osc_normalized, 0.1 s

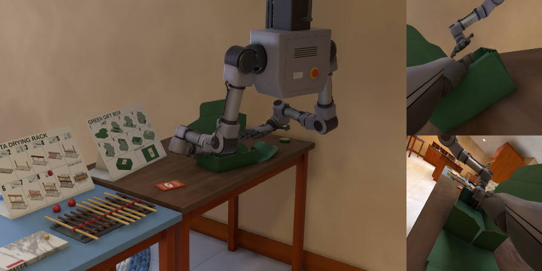R 371 -142 861, -2 44 -90, 8 90 43, 29, tips 55 104 74, 30 143 97, 5 154 102, -20 145 98, -44 122 86. L 385 108 820, 0 -47 -88, -1 88 -47, 0, tips 54 -105 75, 21 -47 114, 5 -50 119, -14 -87 125, -29 -51 106. Base. Camera -1662 1582 1707, 79 -55 -28, -57 -82 0

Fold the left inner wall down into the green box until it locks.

[0.003, -0.142, 0.004, -0.041, -0.005, -0.025, 0.39, 0.009, -0.001, -0.001, 0.000, 0.000, 0.000, 0.000, 0.000, 0.000, 0.000, 0.000, 0.000, 0.000, 0.000, 0.000, 0.000, 0.000, 0.000, 0.000, 0.000, 0.000, 1.00, 0.000, 0.000, 0.000, -0.001, 0.013, -0.007, 0.000, 0.000, 0.000, 0.000, 0.000, 0.000, 0.000, 0.000, 0.000, 0.000, 0.000, 0.000]
